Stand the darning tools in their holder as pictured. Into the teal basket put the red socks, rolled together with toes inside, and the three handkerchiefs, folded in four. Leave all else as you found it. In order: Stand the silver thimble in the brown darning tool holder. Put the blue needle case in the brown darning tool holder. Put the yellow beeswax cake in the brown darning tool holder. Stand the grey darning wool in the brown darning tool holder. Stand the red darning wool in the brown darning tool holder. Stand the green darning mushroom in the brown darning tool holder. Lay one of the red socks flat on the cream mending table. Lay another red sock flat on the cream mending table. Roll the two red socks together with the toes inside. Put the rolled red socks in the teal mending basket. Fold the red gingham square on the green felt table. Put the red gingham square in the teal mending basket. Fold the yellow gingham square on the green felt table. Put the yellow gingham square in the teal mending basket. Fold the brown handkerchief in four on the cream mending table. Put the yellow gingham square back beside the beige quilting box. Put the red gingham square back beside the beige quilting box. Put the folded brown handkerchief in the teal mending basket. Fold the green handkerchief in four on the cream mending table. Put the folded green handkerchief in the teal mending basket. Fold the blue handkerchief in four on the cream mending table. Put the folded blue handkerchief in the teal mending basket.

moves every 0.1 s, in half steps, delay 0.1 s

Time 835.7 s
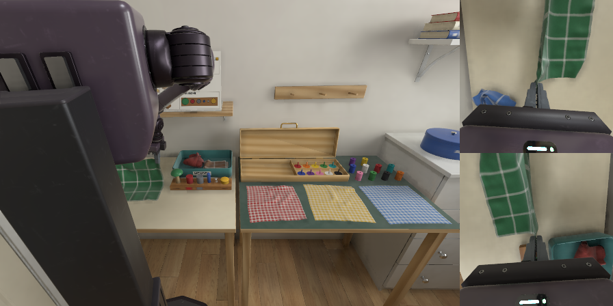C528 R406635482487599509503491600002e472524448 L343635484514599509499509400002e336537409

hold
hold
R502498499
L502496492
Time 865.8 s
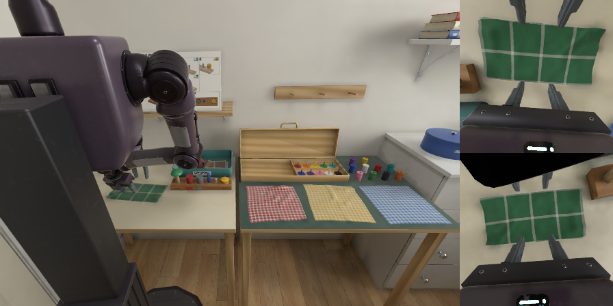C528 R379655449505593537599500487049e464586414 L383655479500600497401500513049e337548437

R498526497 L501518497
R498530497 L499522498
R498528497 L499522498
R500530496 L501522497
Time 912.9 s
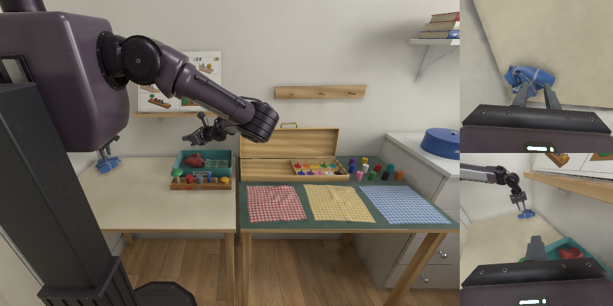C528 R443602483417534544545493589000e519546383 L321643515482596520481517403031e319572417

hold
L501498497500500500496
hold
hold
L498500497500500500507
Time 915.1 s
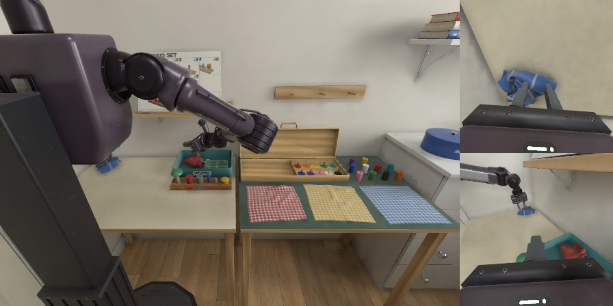C528 R443610483417534544545493589000e519554383 L320653516482597518481515403033e320579420

L492536507493498500500
L494536501493498500500
L495530499494500501500
L498526497497500502500
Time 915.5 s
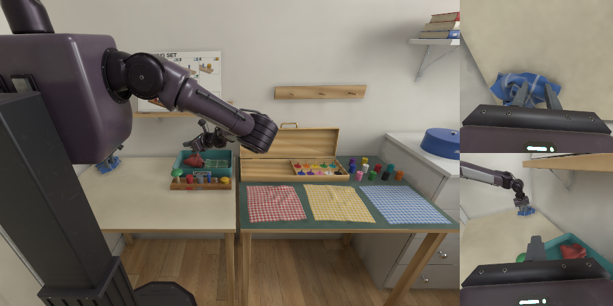C528 R443610483417534544545493589000e519554383 L318661518481597512483509402033e323575428

L499518498498500501500
L498510497
L498504497
hold
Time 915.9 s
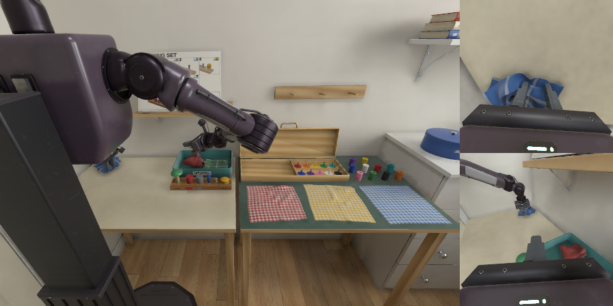C528 R443610483417534544545493589000e519554383 L318666518481598510483507402033e325573432

hold
L501502497
L501502497500500500490
L500502496500500500490
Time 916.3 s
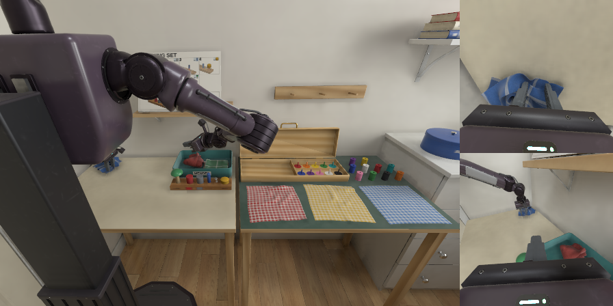C528 R443610482417534544545493589000e519554383 L318666518480598510483507402033e325572432

L500502496500500500490
hold
hold
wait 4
L501502497502500499490
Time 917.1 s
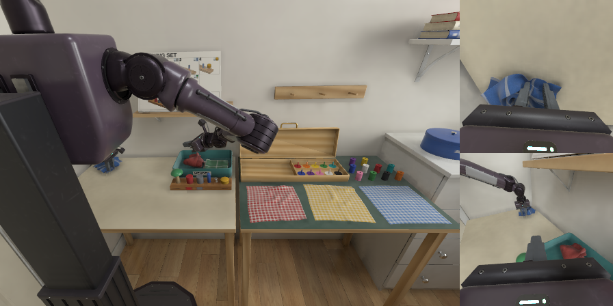C528 R443610483417534544545493589000e519554383 L318666518480598510483507402023e325572432

L501502497502500499490
L498502497500500500493
L498502497500500500493
L501500497500500500495
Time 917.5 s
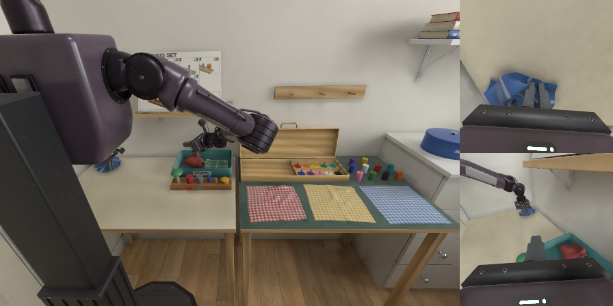C528 R443610482417534544545493589000e519554383 L318666518480597510483507402004e325572432

hold
hold
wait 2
L498494497
L498488497
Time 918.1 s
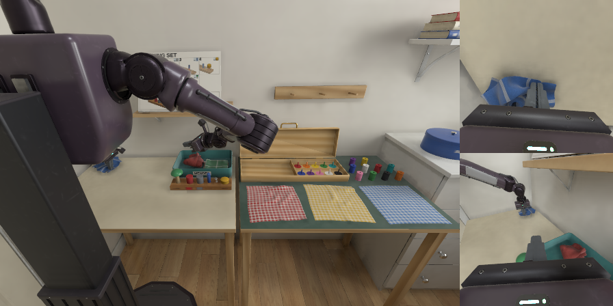C528 R443610483417534544545493589000e519554383 L318666518480597510483507402001e325572432

L498476497
L500464496
L503454489
L506452483
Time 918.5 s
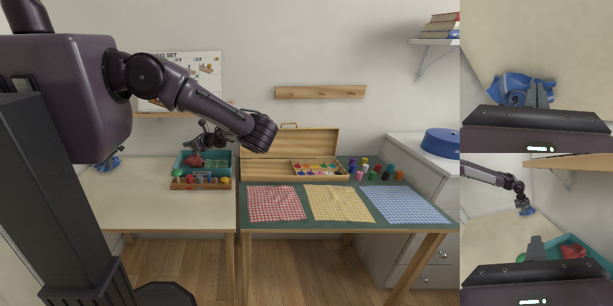C528 R443610483417534544545493589000e519554383 L318662518480597510483507402001e323574429

L504470486
hold
hold
hold
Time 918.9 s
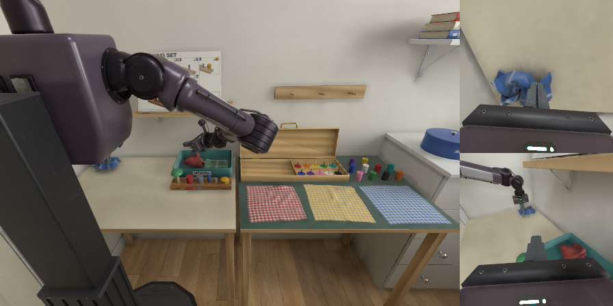C528 R443610482417534544544493589000e519554383 L319655516480597510483507402001e322576425

hold
hold
L498496497
hold
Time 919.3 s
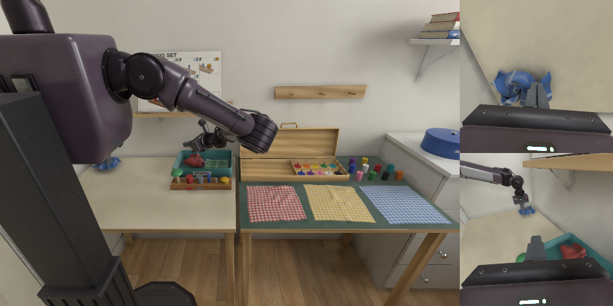C528 R443610483417534544545493589000e519554383 L319655516480597510483507402001e322576425

L498498497
hold
hold
L502484496504502495500
L507466496508504490500
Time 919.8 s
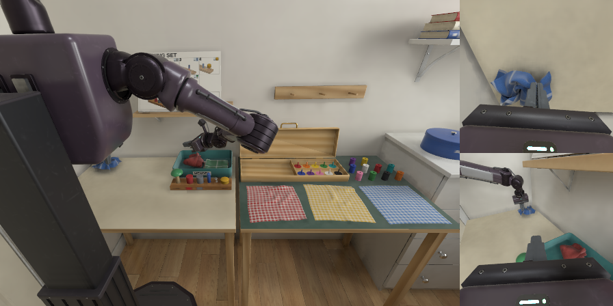C528 R443610483417534544545493589000e519554383 L319655516481598511483507402001e322576425

L510454494513504487500
L518448494514504485500
L522444494514506485500
L527440495516506484500
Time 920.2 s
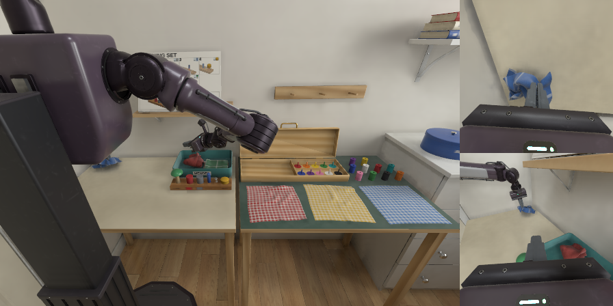C528 R443610482417534544544493589000e519554383 L322645515491597521481519404001e321580418

L536442495518506483500
L541444494518506483500
L545446494518506483500e547516481
L547450493516506484500
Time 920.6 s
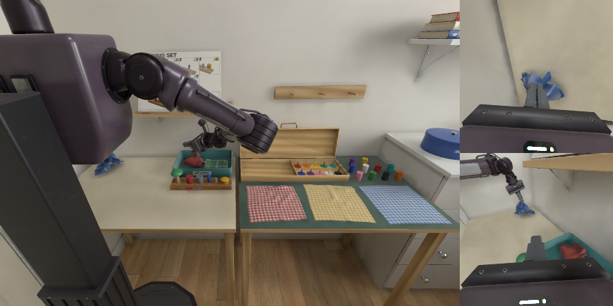C528 R443610483417534544545493589000e519554383 L330632514504594534479534408001e327585411

L548458495516506484500
L546464496514506485500
L540470497511504487500
L533478497510504489500
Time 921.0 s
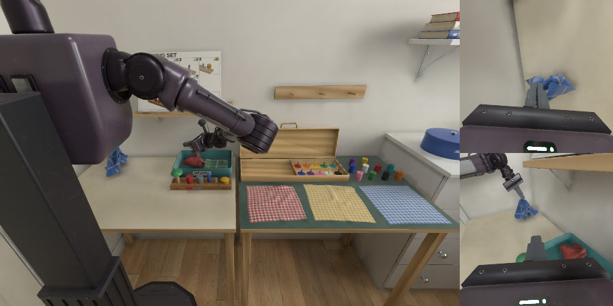C528 R443610483417534544545493589000e519554383 L341623513517589543480546414001e337588407

L519488496
hold
L499498498501500497500
hold
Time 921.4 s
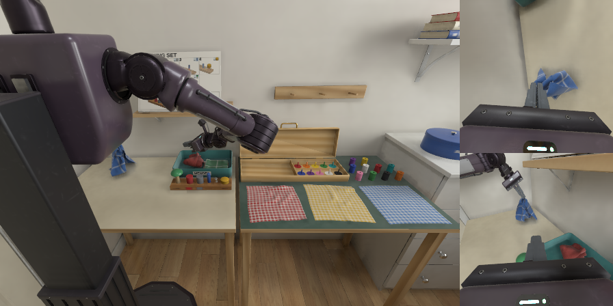C528 R443610483417534544545493589000e519554383 L345621513520586546481550415001e339588406

hold
hold
hold
B499499501
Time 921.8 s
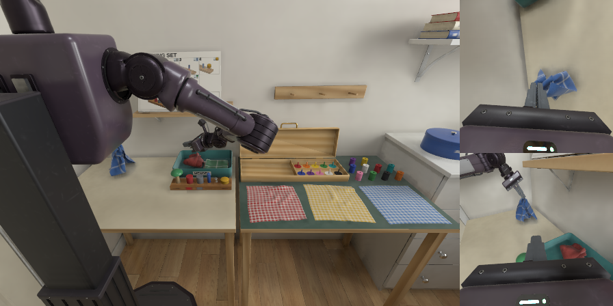C528 R443610483417534544545493589000e519554383 L345621513521586546481550415001e340588406

B494494508
B486483522
B477470536
L506494490501500502500 B469461546
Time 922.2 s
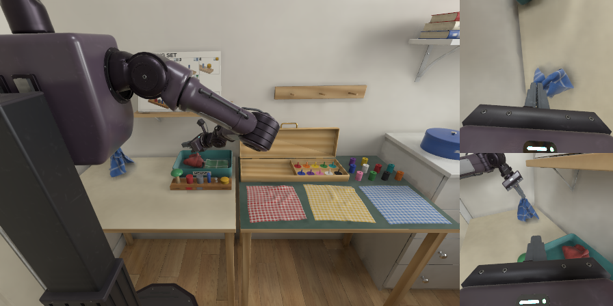C528 R441610481415534540540493591000e522554384 L342622507519586547485550414001e342588401

L511492491 B466457551
B466457552
B470462546
B476471537
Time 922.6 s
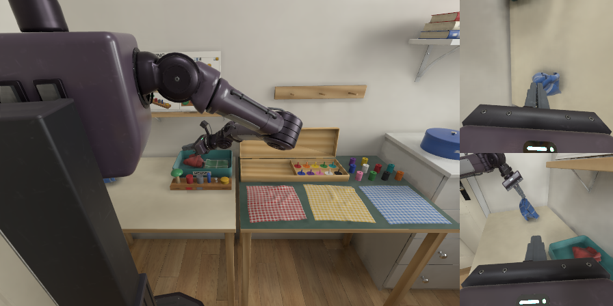C528 R444610471410533527526493596000e536554388 L342620481511586550498550413001e356588378

B486482523
hold
hold
hold
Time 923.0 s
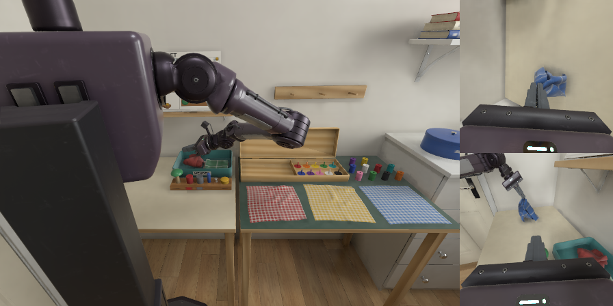C528 R444610469408534522521493598000e542555392 L341621474508586550503550413001e363588368

hold
hold
hold
hold
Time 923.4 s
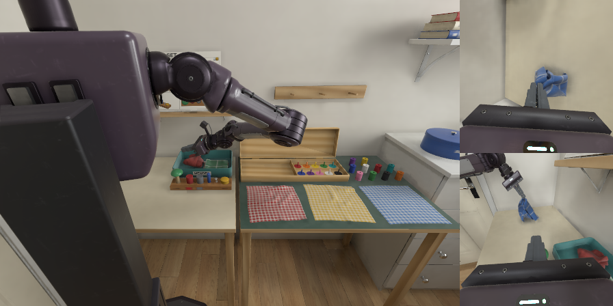C528 R444610469408534522521493598000e542554392 L341621474508586550503550413001e363588368

hold
hold
hold
hold
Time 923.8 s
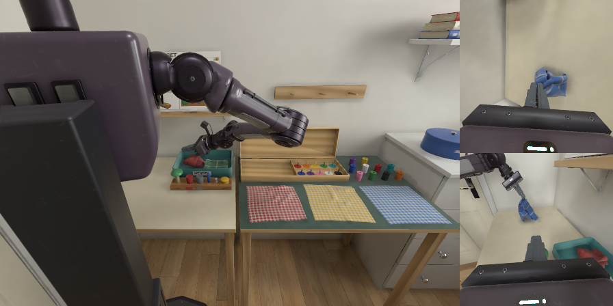C528 R444610469408534522521493598000e542554392 L341621474508586550503550413001e363588368

hold
hold
hold
hold
L497494502
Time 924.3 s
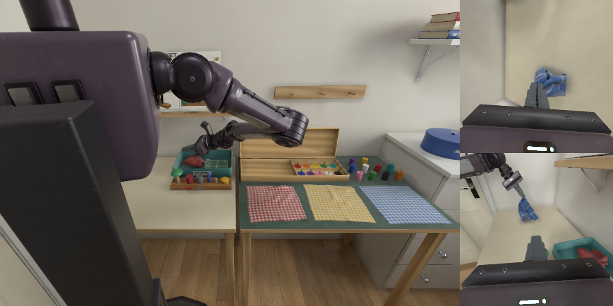C528 R444610469408534522521493598000e543554392 L341621474508586550503550413001e363588368

L492482507502498499500e491494517
L489468513503496498500e485490525
L485458518504496495500e478486534
L484448524506498494500e469482542
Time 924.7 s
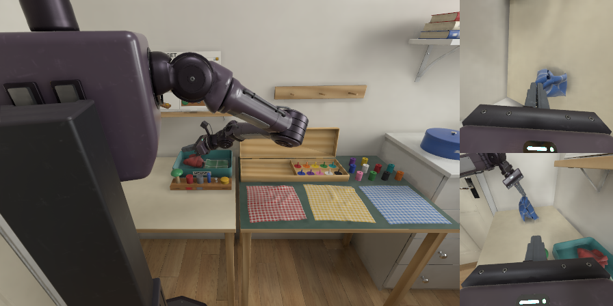C528 R444610469408534522521493598000e542554392 L340618476508586551504551414001e362587371

L487440526508498493500e459478541
L492434526508498493500e445472537
L498426524509500492500e429466530
L505420520511504491500e417460521
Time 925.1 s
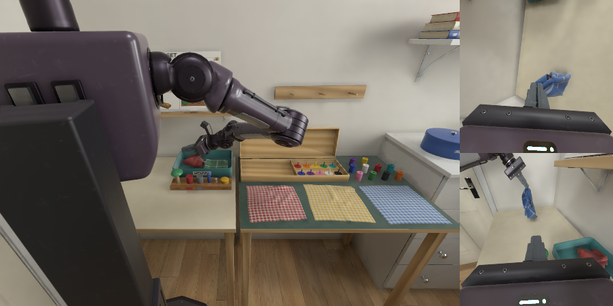C528 R444610469408534522521493598000e543554392 L337605482511582555508555417001e353583379

L513424513509506492500e410456509
L523428507511508491500e407454497
L538426498513512487500e412452485
L550434487512516486500e419452476
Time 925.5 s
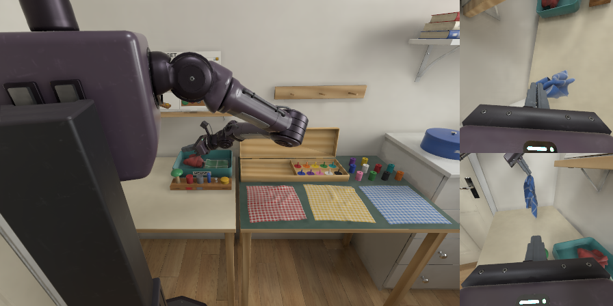C528 R444610469408534522521493598000e543554392 L340589486517577561508561421001e334574381

L555448475512520486500e426456465
L555466463512520486500e435462453
L552478455512520488500e444466445
L548488451510518489500e455470443
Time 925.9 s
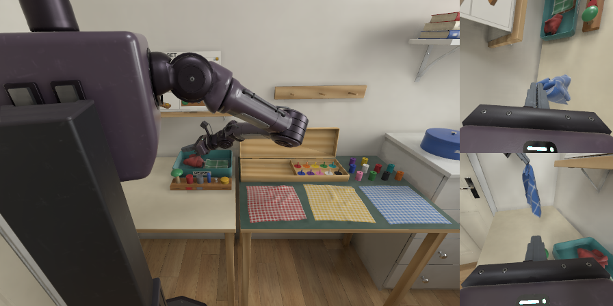C528 R444610469408534522521493598000e543554392 L351578481532569564505567425001e318565373

L542496452509516488500e465474444
L530500457508514490500e472478449
L523502463505510492500e479480461
L514502473504506495500e485486471
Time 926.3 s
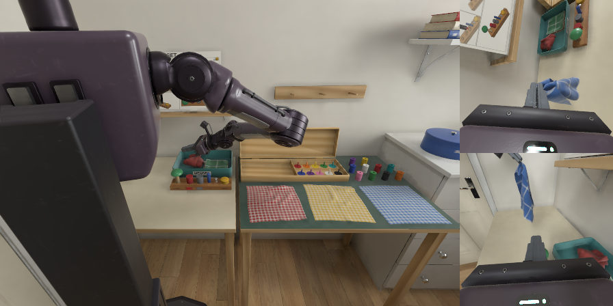C528 R444610469408534522521493598000e542554392 L360577472545563564501571429001e309558360

L509500483502504496500e491492484
hold
hold
L501498497
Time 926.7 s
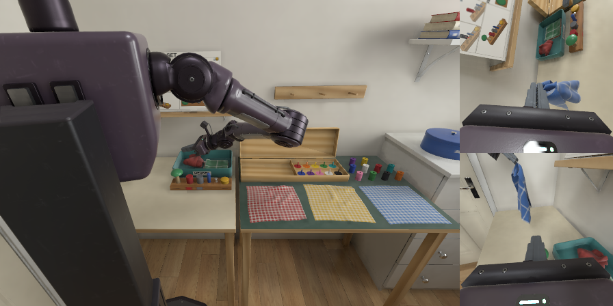C528 R444610469408534522521493598000e543554392 L362577468548561563501572430001e307556356

hold
hold
hold
hold
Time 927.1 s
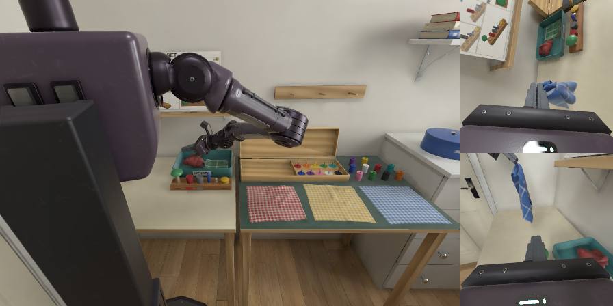C528 R444610469408534522521493598000e543554392 L362577468548561563501572430001e307556356

hold
hold
hold
hold
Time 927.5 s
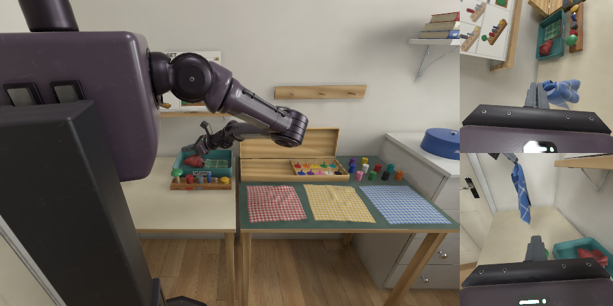C528 R444610469408534522521493598000e543554392 L362577468548561563501572430001e307556356

hold
hold
hold
hold
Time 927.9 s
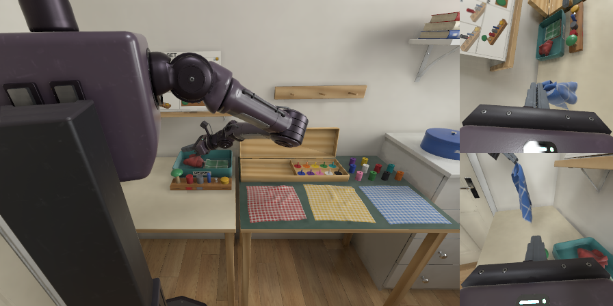C528 R444610469408534522521493598000e543554392 L362577468548561563501572430001e307556356

hold
hold
hold
hold
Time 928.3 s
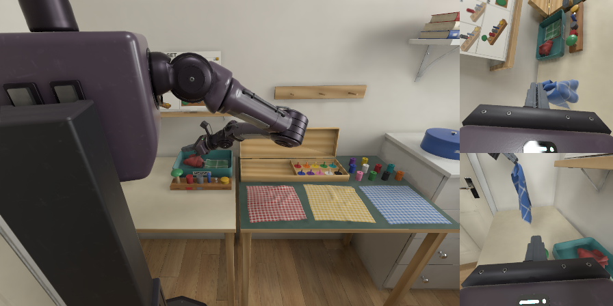C528 R444610469408534522521493598000e543554392 L362577468548561563501572430001e307556356

hold
hold
hold
hold
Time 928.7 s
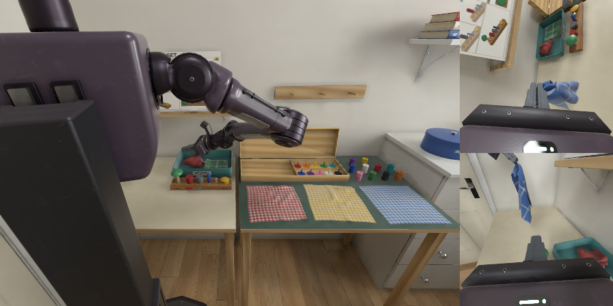C528 R444610469408534522521493598000e543554392 L362577468548561563501572430001e307556356

hold
hold
hold
hold
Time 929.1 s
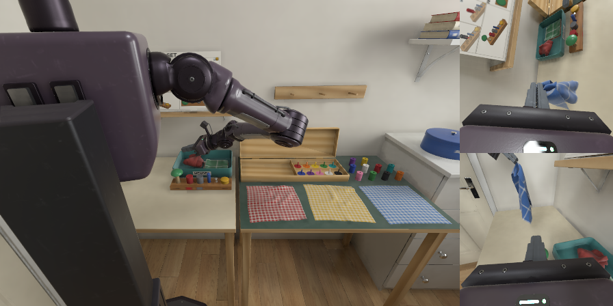C528 R444610469408534522521493598000e543554392 L362577468548561563501572430001e307556356

hold
hold
hold
hold
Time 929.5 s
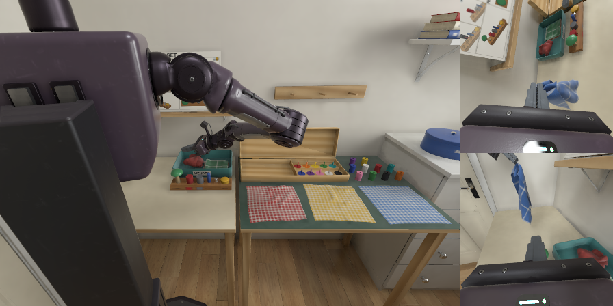C528 R444610469408534522521493598000e543554392 L362577468548561563501572430001e307556356

hold
hold
hold
hold
R490498494501500502500 L500498496
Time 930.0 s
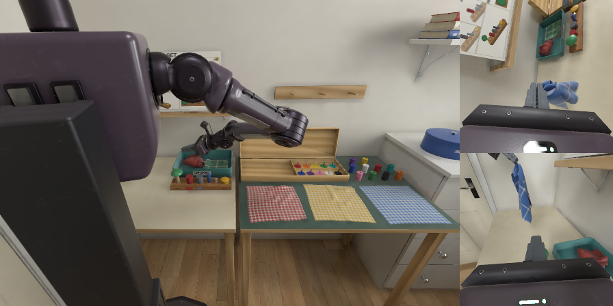C528 R444610469408534522521493598000e543554392 L362577468548561563501572430001e307556356

R478498490502500503514 L501496495501502502500
R470498488505500504507 L503494494503504501500
R467496487506502506509 L504492491502506499500
R462496487505502509500 L505490488500506500500
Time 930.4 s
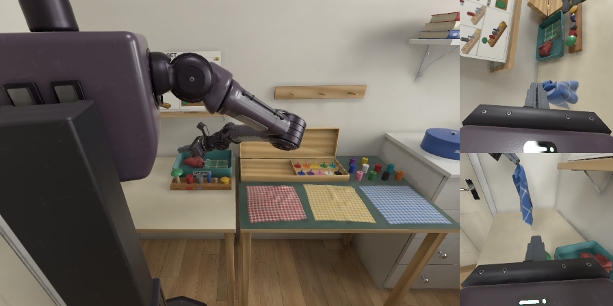C528 R439610467408531523521491597000e541556391 L363577467550560563500572431001e307556356

R461498486504500507512 L506488487500508500500
R458498488506500506500 L506488487500510500500
R455498487507500508504 L506486487500510500500
R452500486507502508500 L509486483500510500500
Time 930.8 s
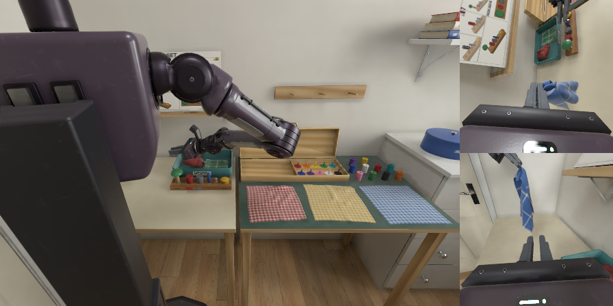C528 R430610465406525524522489597016e538562390 L364574465553560559495572431001e306555356

R450500486507502508504 L510484482500512500500
R448498487506500510500 L510482482500512500500
R449500488506500510504 L510482482500512500500
R448500491508502509500 L510484482500514500500
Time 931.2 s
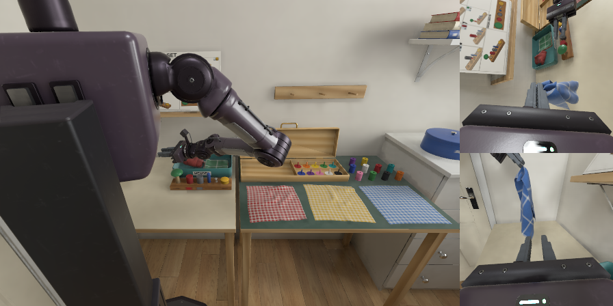C528 R418610462405517526523486596024e532569389 L366571462558561554489572431001e305553357

R449502493507502508500 L510484482500514500500
R449500493507502508500 L510484482500512500500
R450500494507502508500 L510484482502512499500
R453502495505500509500 L510484482500512500500
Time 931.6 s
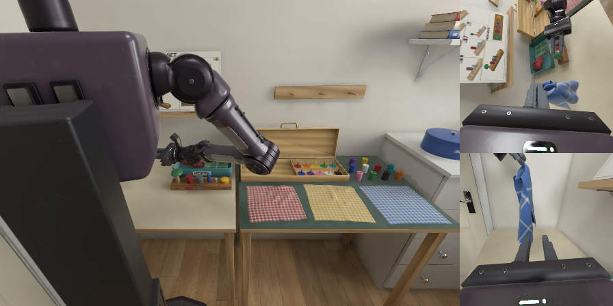C528 R407610461404509528526482595024e524575389 L368568458563560548483572433001e305551358

R455500499505500509500 L509486483500510500500e493482509
R457502502507502508500 L508488486500510500500e490480503
R460504503506502506500 L508488486500508500500e493484504
R463504503503500505500 L507488489500508500500e497490506
